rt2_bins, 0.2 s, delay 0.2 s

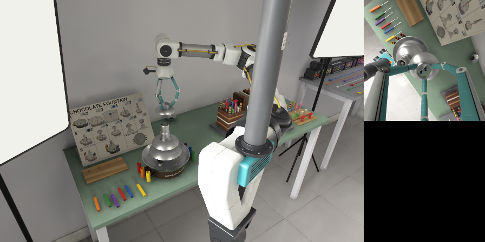R 573 -280 323, 1 0 -100, 26 -97 1, 42, tips 0 -28 198, 24 14 199, -23 13 199. Base. Camera -227 483 907, 57 -63 -52, -74 -67 1

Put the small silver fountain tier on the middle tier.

0 117 140 117 128 128 129 216 128 128 128 128 128 128 128 128 128 128 128 128
